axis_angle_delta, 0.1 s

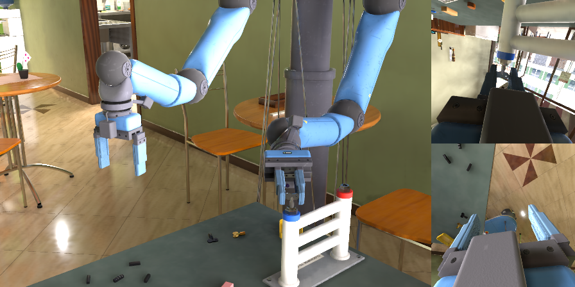R 664 -362 185, 0 0 -100, -24 -97 0, 94. L 756 34 189, 95 20 -25, -20 98 1, 25. Camera 1621 114 580, -92 -24 -31, -25 97 -2

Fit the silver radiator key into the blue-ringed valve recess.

right position: 0.0 0.0 0.0
left position: 0.0 0.1 0.2; rotation: -0.21 0.98 0.01 14.2; gripper: 0.0
